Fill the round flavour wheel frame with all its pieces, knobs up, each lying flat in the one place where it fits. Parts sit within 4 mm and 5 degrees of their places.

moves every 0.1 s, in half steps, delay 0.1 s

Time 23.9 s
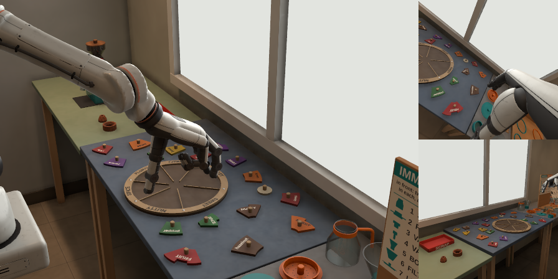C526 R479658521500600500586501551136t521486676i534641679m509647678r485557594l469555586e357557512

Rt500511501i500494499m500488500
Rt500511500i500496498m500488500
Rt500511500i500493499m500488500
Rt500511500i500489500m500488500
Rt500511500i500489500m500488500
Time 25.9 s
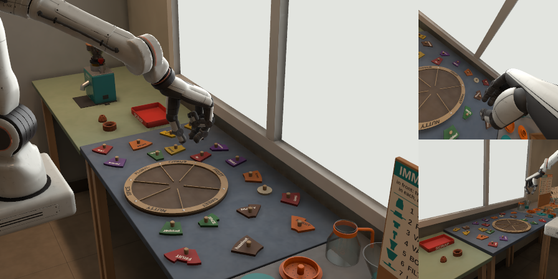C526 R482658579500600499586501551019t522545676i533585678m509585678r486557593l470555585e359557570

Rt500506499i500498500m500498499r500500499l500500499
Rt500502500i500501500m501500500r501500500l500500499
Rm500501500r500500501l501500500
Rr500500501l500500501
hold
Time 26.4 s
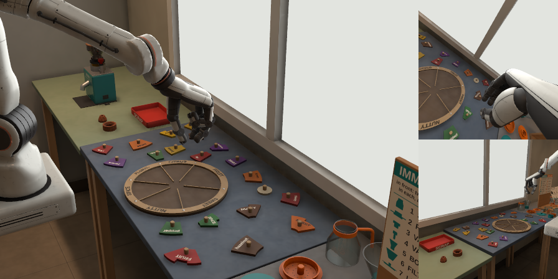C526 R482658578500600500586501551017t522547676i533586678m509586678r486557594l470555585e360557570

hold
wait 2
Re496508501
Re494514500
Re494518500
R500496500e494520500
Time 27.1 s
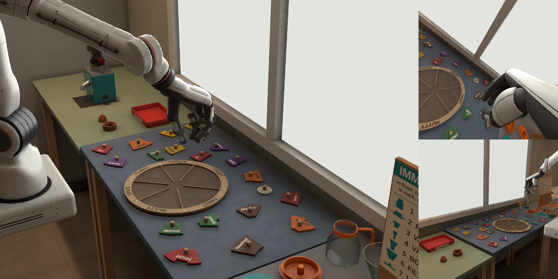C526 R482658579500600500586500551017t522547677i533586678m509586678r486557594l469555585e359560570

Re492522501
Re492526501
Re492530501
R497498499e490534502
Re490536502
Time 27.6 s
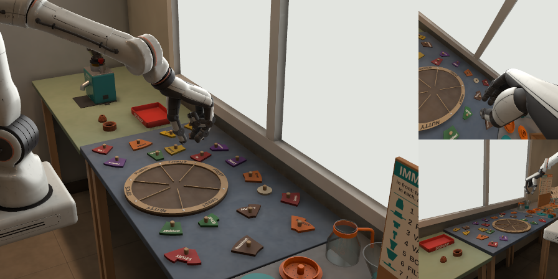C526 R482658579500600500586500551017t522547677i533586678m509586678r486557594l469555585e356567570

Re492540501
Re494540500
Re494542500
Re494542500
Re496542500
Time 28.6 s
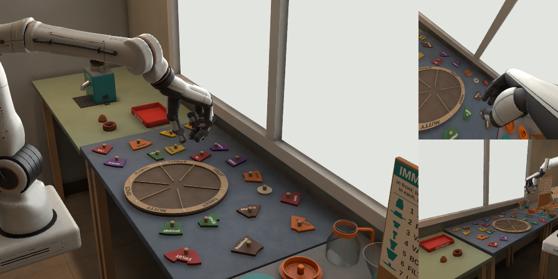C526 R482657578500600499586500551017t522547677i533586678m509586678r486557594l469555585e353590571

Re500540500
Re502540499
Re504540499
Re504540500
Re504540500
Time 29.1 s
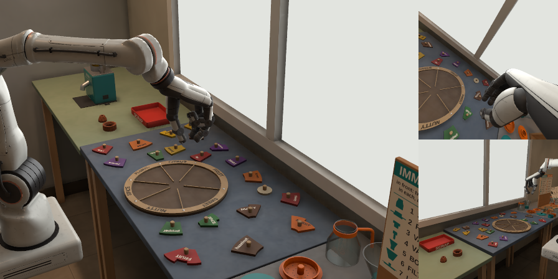C526 R482657579500600500586500551017t522547677i533586678m509586678r486557594l469555585e353601571

Re506540500
Re506540500
R500500500e506534500
Re504526500
Re504520499
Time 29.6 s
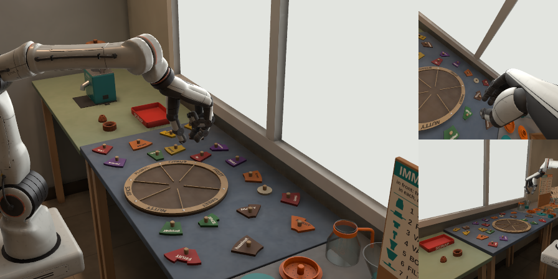C526 R482658579500600500586500551017t522547677i533586678m509586678r486557594l469555585e355611571

Re502516499
hold
R497502499e502510499
hold
hold
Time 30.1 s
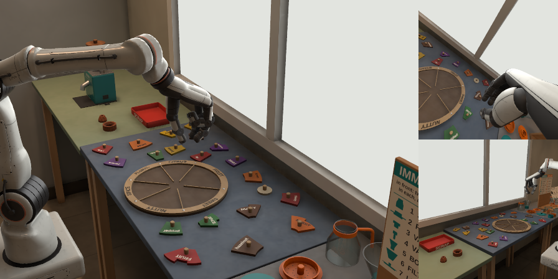C526 R482658579500600500586501551017t522547677i533586678m509586678r486557594l469555585e355614570

R500498500
hold
hold
R507510506
R516524513
R528540522
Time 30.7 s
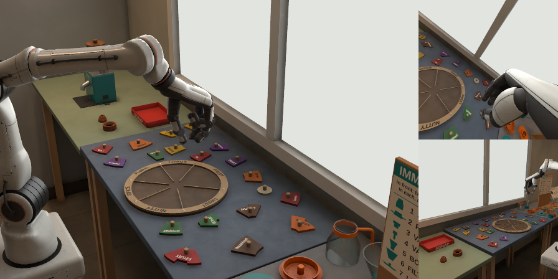C526 R483660580499600500586501551017t522547677i533586678m509586678r486557594l469555585e356614570

R539552528500502500500
R549566539
R555574543501502497500
R559578548501504497500
R560574550
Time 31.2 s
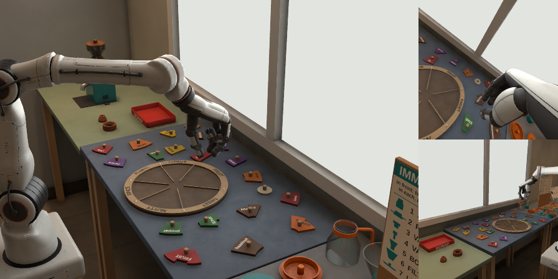C526 R497678590499600499587502549017t522547677i533586678m509586678r486557594l469555585e367614570

R560572552501502497500
R562570551501504497500
R564566550
R567564552500502496500
R570564555502504495500
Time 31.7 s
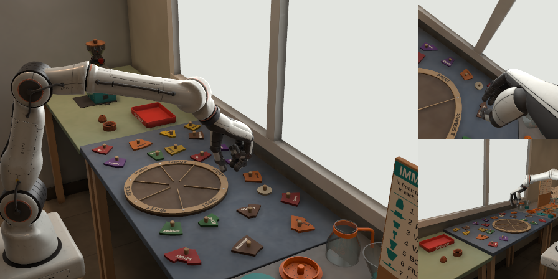C526 R514697604498600499588502547017t522547677i533586678m509586678r486557594l469555585e386617573

R571560556
R571552556501504497500
R571544558
R566538554500504496500
R552532542
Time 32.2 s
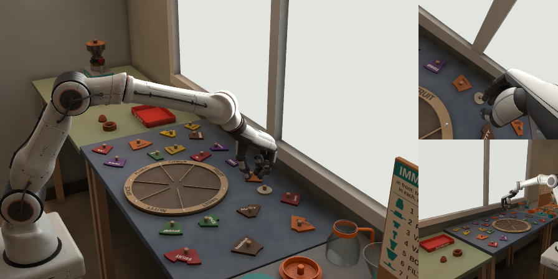C526 R533712620498600499590502544017t522547677i533586678m509586678r486557594l469555585e407627580

R531524525
R515520511
R506510504
hold
hold
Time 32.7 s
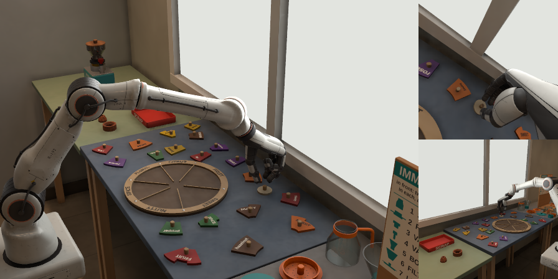C526 R538717624500600499590501544017t522547677i533586678m509586678r486557594l469555585e412630582

R499496498502500499500
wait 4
R497498499
hold
R497496499
hold
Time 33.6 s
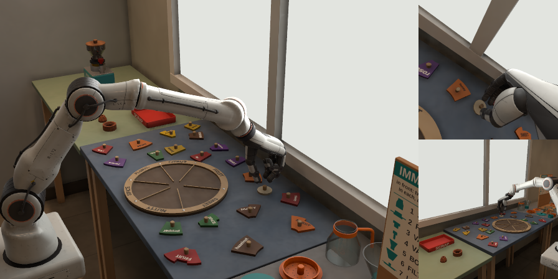C526 R538717624500600500590500544017t522547677i533586678m509586678r486557594l469555585e412630581

R497498499
hold
R498504501
R499514503
R498522505
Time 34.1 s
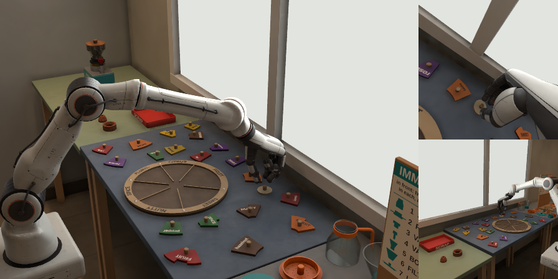C526 R538718624500600500590500544017t522547677i533586678m509586678r486557594l469555585e412630582

R499524503
R498520501t500505500i500495500m500495500
R498514501
R498506501t500505500i500495500m500495500
R499502498t500504500i500495500m500495500
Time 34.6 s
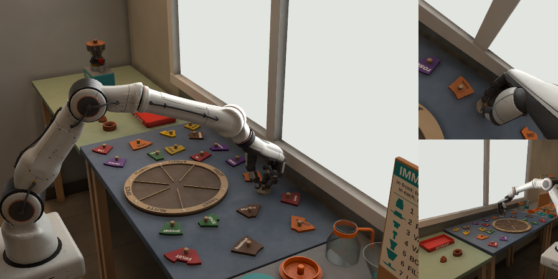C526 R538723624500600500590500544008t522552677i533581678m509581678r486557594l469555585e413631582

R499500498t500504500i500495500m500495500
Rt500502500i500499500m500495500
Rt500503499i500498499m500499499r500500499l501500499
Rt500506497i499497498m500499498r500500496l501501496
Rt500504498i499498499m500500499
R497492499t500505499i499497500m500499500r500500496l501500496
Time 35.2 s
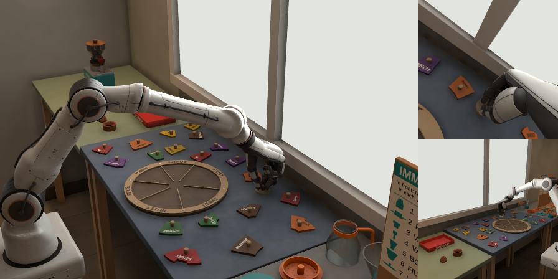C526 R538723624500600500590500544002t522554676i534578678m509577677r486557591l470556582e413631582

R496478500r500500496l500501497
R487458501500504500500i500497499m500498499r500501496l500501497
R473442502500506500500m500498499l500501497
R444444504500510500500t500502499i500499499r500501497
R415462507500518500500i500498500m500498500r499501497l500501498
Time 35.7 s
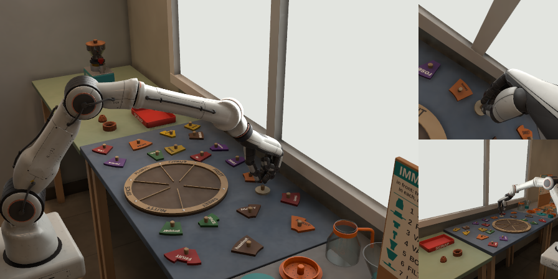C526 R534714625500600500591500541000t522559675i533575677m509575677r486558586l470557577e405626581

R397478509498522501500r499501497l500501498
R388484510498522501500t500502500r500502498
R390488510498522501500r500502498l501500499
R388492509499522503500l501500499
R386500509499522503500t500501500r499500500l501500500
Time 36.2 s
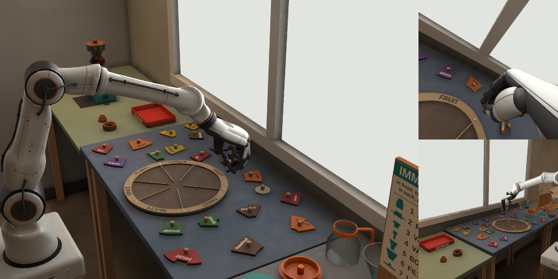C526 R506709627501600501598499521000t522559676i534575678m509574677r486560582l469558575e379615577

R388508509499524503500r500499502l501499502
R388514509499524503500r500499503
R390514510498522505500t500502499i500498499l501499502
R398520509498520505500t500504499i499498499m500498499r500500499l500500499
R419524505499516503500t500501500i500499500m500499500r500500499l500500499
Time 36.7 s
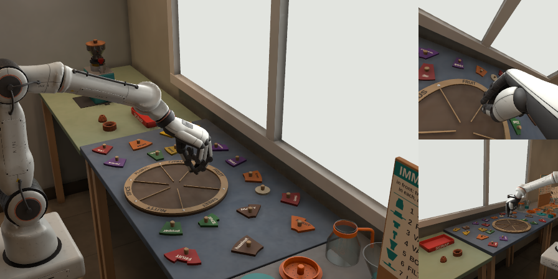C526 R476711630501600500600499500000t522559676i534574677m509574677r486559585l470557577e360613569

R444528504499512503500r499500500l501500500
R469528503r500500501l501500501
R490522502r500500502l501500501
R497512499
Rl500500501
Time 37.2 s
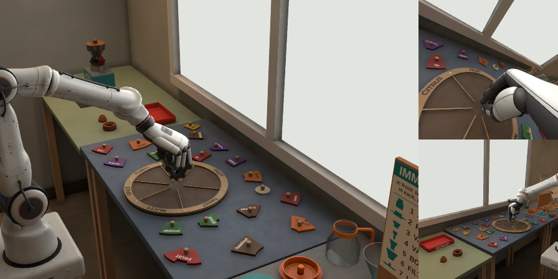C526 R466717631501600500600499493000t522559676i534574678m509574677r486559585l470557577e358614567

R499498498501500502500
R500498500
Rl501500500
hold
R499498498
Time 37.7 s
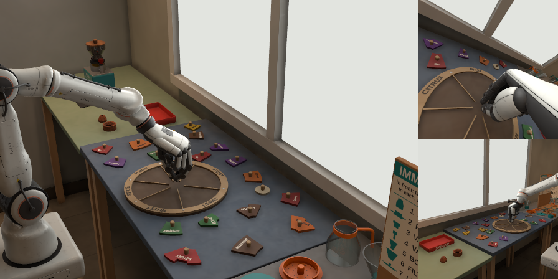C526 R466717631500600500600500493000t522559676i534574678m509574677r486559586l469557578e358614567

R504488499t500499500i500502500m500502500r500499502l501499502
R512476498t500493500i500507500m500508500r500498504l501498504
R535472495t500489500i500511500m500511500r500497505l500499506
R558474495r500498504
R581480493r500500503
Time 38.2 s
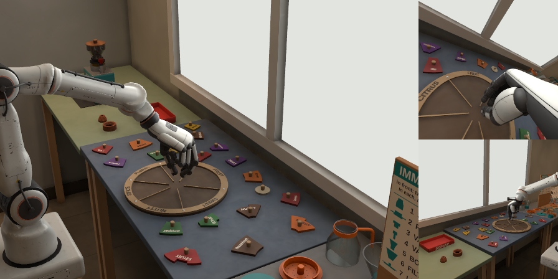C526 R473712630500600500600500493014t522549676i534584678m509584677r486556591l469555584e361613569

R595482490
R596486489r500501502
R599486490
R600492492
R602496491
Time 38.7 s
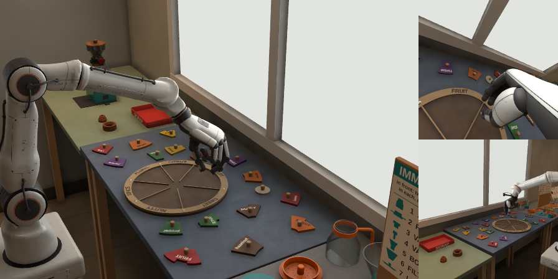C526 R500709628499600500600501493016t522548676i534586678m509585677r486557594l469556584e379616579

R597504491
R597508491
R597510491
R597510491
R584514491
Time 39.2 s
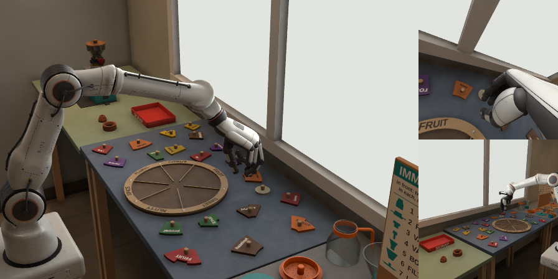C526 R526712626498600500600502493017t522548676i534586678m509585677r486557594l469556584e400624585

R565518492
R541518495
R519516499
R504510500
hold
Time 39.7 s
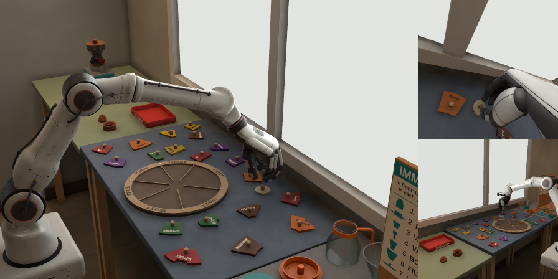C526 R537716625499600500600501492017t522548676i534586678m509585677r486557594l469556584e408629587

hold
hold
R500508500
R501518502
R501524502
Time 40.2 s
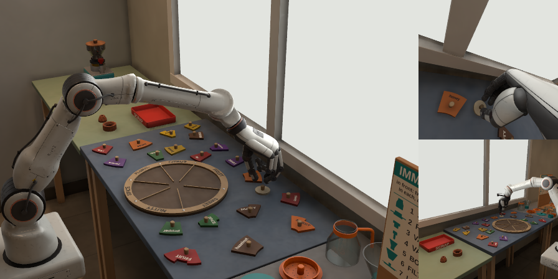C526 R537719625500600500600500492017t522548676i534586678m509585677r486557594l469556584e409629587

R500520500t500501500i500498500m500498500
R499516498t500503500i500495500m500496500
R499510498
R497504499t500503500i500495500m500496500
R497500499t499503500i500495500m500496500
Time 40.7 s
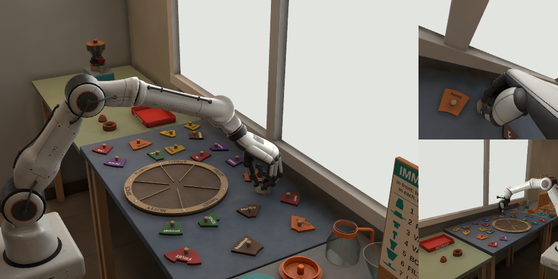C526 R537723625500600500600500492009t522551676i534580678m509581678r486557594l469556584e410630588

Ri500495500m500496500
Rt500503501i500495500m500496501
Rt500503501i500496500m500496501
Rt501500500i499499500m500500499
R497498499t500503498i499498499m500499498r500501498l501500499
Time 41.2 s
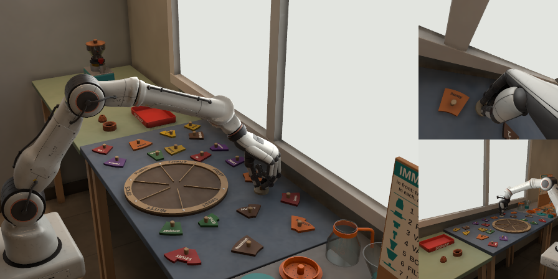C526 R537723625500600500600500492001t521553677i534574678m509576678r486557594l469556584e410630588

R497488499t500506498m500498498r500500496l501501496
R494470500t500503499m500499500r500500496
R479450502t500502500m500498500r500500496l500500496
R460442502t500501500i500498500r500500496l500500497
R431452505t500502499i500498499r500501496l500501497
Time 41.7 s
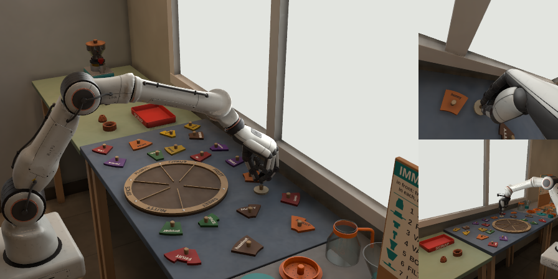C526 R533714626500600500600500492000t521557676i533573678m509574677r486557588l470556579e404626586

R405470509t500503499i499497499m500498499r500501496l501501497
R393480511l500501497
R390484510r499501497
R390490510t501503499m500499500r499502498l500501498
R390498510t501500500i500499500m500500501l501500500
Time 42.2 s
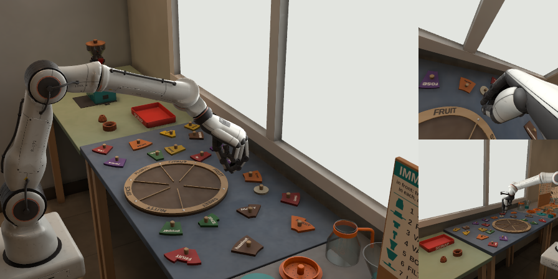C526 R506708628501600500600499492000t521558675i533572678m509573677r486559583l469558575e382617580

R390504510r500501501l501499501
R392510509r500500502l501499502
R392514509t500503499m500499499r500500502l500499502
R394518508t500504499i500498499r499500500l501500500
R409522507m500499499r500501498l500501499
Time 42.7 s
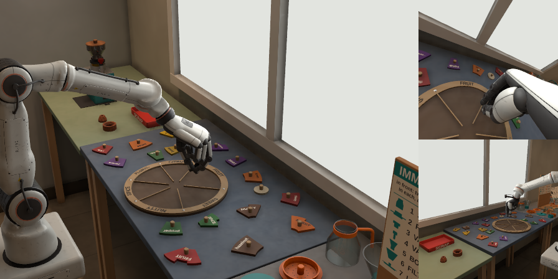C526 R477711631502600500600498492000t521557675i533572678m509573677r486559585l469557577e363613571

R429526506t500501500i500499500m500501500r500500499
R458528503m500500501r500500501l501500501
R481526501m500500501
Rt501503499i499499499m500499499
R498504501t501504499i499498499m500498499r500500499l500500499
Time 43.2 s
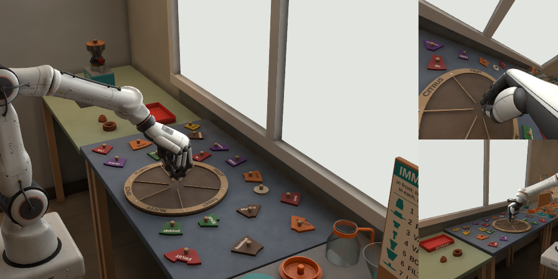C526 R466717632500600500600500492000t521557676i533572678m509573677r486559585l470558577e359613568

Rt500502500i500500499m500499500r500500498
Ri500499500r500500499l501500500
Rr500500501
Rl501499501
R501500497r500500501l500499501
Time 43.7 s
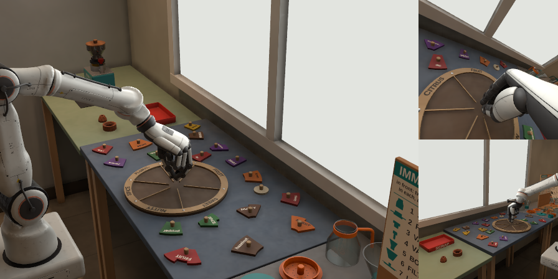C526 R466717632500600500600500493000t521557676i534572678m509573678r486559585l470557577e359613568

Rr500500501l500500501
R502500499
hold
hold
hold
R504488499t500501499i500500499m500500499r500499501l501500501
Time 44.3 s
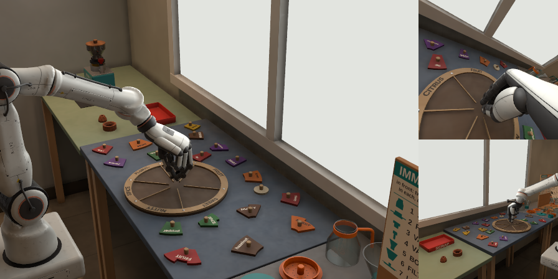C526 R466717632500600500600500493000t521557676i534572678m509573678r486559586l469557578e359613568

R512476498t500497500i500505500m500505500r500500503l501500502
R535470495t500492500i501515502m500511500r500499507l500499502
R557474493t500490501i500512501m500511501r500499507l500499502
R578480492r500499504l500500502
R591484491i500501499l500500502
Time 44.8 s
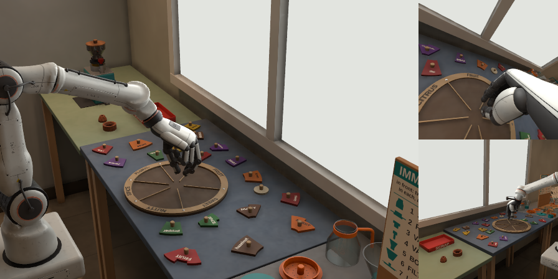C526 R476712631500600500600500493014t521549676i534585679m509584678r486557593l469556580e365614572

R595486490m500501500l500500502
R598486488l500500502
R599490490l501500502
R597496491
R596502489l501499501
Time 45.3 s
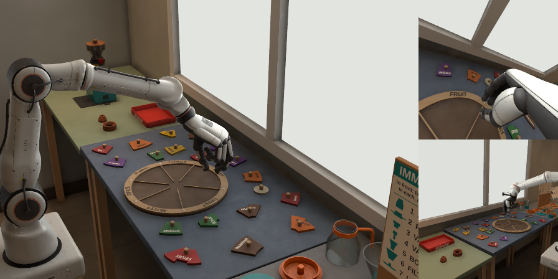C526 R502709629498600500600502493017t521547677i534585678m509586678r486557593l470556584e383617581

R598508488
R597512491
R595512491
R582512490
R565516492
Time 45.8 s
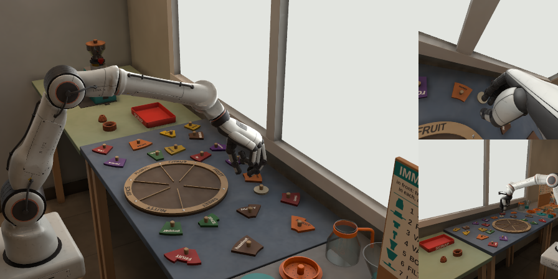C526 R528712626498600500600502493017t521547677i534585678m509586678r486557593l470555584e403626586

R539518496
R519516499
R504508500
hold
hold
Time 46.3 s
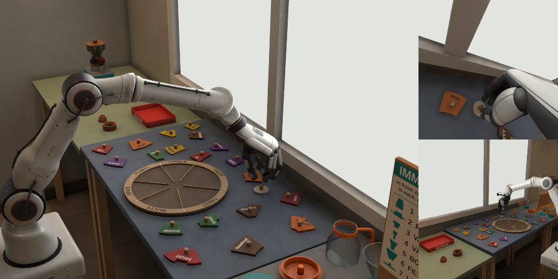C526 R536716625499600500600501492017t521547677i534585678m509586678r486557593l470555584e408629587

R499498498
R499500498
R499508498
R498518501
R498524501
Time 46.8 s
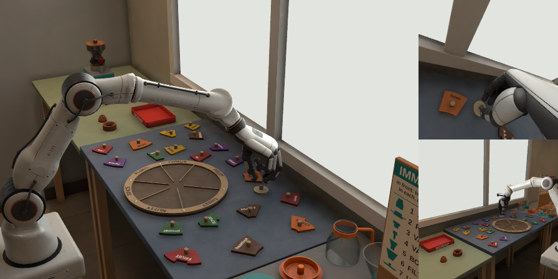C526 R536718625500600500600500492017t521547677i534585678m509586678r486557593l470555584e408629587

R498522501t500503500i500497500m500497500
R497518499t500506500i500495500m500495500
R499512498i500494500m500495500
R499504498t500505500i500494500m500494500
Rt500505500i500494500m500494500
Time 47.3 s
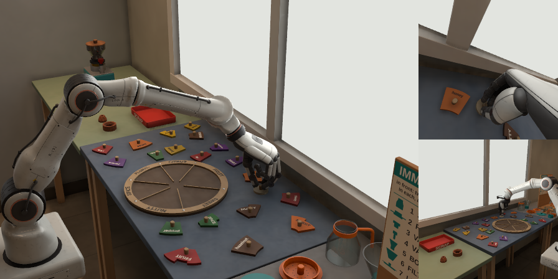C526 R536723625500600500600500493005t521553677i534579678m509580678r486557593l470555584e409630588

Rt500502500i499494500m500498500
Rt500504499i499498499m500499499
R498500501t500507497m500498498r500500496l500500497
Rt501506498l501500496
Rt501506498i499497499m500496499r500500496
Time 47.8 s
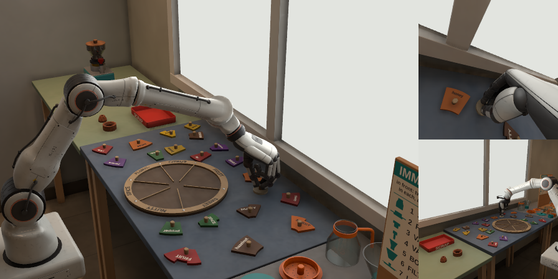C526 R536723626500600500600500492001t521555676i534577678m509578678r486557590l470556582e409630588

Rr499500496l500501496
R499492498t500506499i499496499r499500496l500501497
R497480499t500507498m499496498r500501496l500501497
R487462501r500501497l500501497
R473444502t500502499r500502498
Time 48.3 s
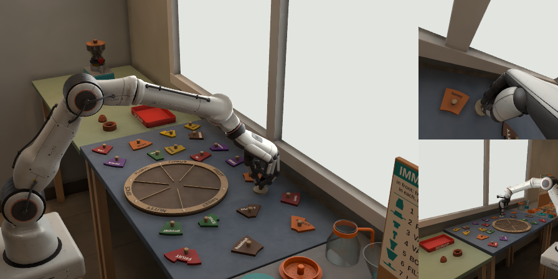C526 R535719626500600500600500492000t521559675i533574678m509574677r486558585l469557576e408629587

R446444504t500502500m500499500r499502498l500501499
R417462506t501503499l500501499
R398478509r500501498
R394482508i500498499
R392488509r500501499l501500499
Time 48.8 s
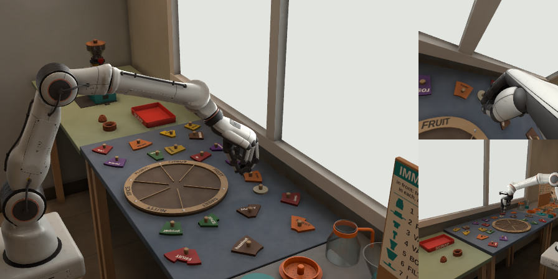C526 R514709628501600500600499492000t522559675i533574677m509574677r486560582l469558575e388619582

R392494509t500501500i500499500m501500500l501500500
R392500509m501500500r500500501l501499501
R390506508t500501500m500499500r500499503l501499502
R391512507m499500500l501499503
R394516508m499499500r500499502
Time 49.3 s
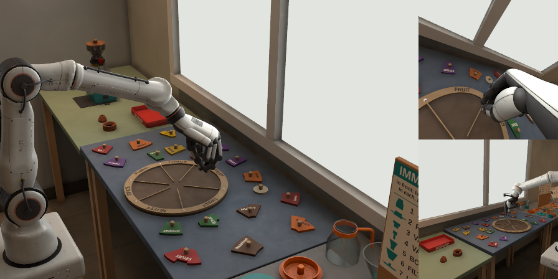C526 R485710630502600500600498492000t521558676i533574678m509574677r486559584l470557576e367614574

R403520509
R419526507t500504499i499498499m500498499
R446528504r500501498l500501498
R473528502t500501500i500499500m500500499
R487522501r500500499l500500499
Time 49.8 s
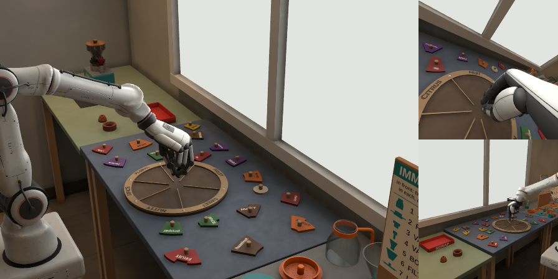C526 R466716632501600500600499492000t521559676i533574678m509574677r486559584l469558576e358614567

Rr500500501l501499501
Rm500499500l501499502
Rr499500501
Rt500502499r499500501
R504494499t500501499i500500499m500501500r500499501l500500501
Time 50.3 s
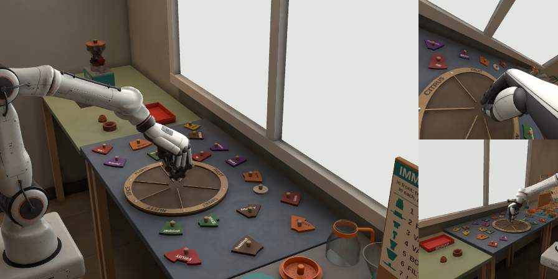C526 R466717632500600500600500493000t521559676i533574678m509574677r486559585l470557577e359613568

R508482499t500496500i500505500m500505500r500500503l500500502
R523476498t500491501i501510501m500510501r500500503l500499502
R545474496t500489501i500511501m500510501r500500503l500500502
R568478493i500507500r500500503l500500502
R586480491t500497500r500500503l501500502
